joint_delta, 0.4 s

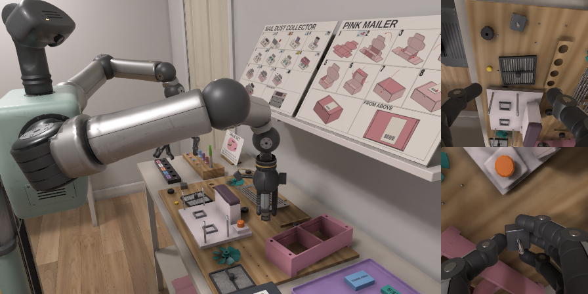R joints 107 21 -118 83 -70 18 96, 601 -142 89, 1 1 -100, 56 83 1, 23, tips 0 -17 144, 23 10 144, 0 24 148, -23 11 145. L joints 123 59 -117 117 -72 23 -32, 470 257 174, 0 -24 -97, 100 -1 0, 74, tips 0 47 145, 23 -102 129, 0 -45 147, -23 -103 129. Torso joints 662. Base. Camera 145 -936 614, 35 88 -32, 92 -39 -4

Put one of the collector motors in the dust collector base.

R548508517551473524494486t500499501i500504501m500490498r500505502 L500500500500500499500501t500500500i500500501m500499500r500500500 B500500500
